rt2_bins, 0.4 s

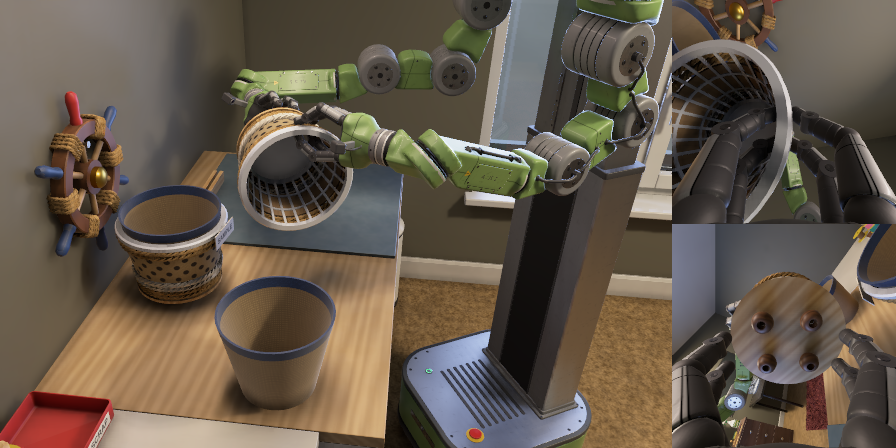R 598 -129 1086, 9 100 -4, 45 -7 -89, 116, tips 19 -64 147, 18 68 146, -18 64 145, -18 -67 145. L 586 44 1166, 55 -83 -4, -19 -18 96, 5, tips 19 12 146, 18 -9 145, -18 -8 146, -18 5 145. Base. Camera 933 1034 1613, -32 -79 -53, -93 37 2

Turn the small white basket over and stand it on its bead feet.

0 125 93 129 128 128 128 43 128 130 128 128 125 128 128 127 128 128 131 128 124 118 114 167 123 129 255 128 128 128 128 128 128 128 129 128 128 129 129 128 128 128
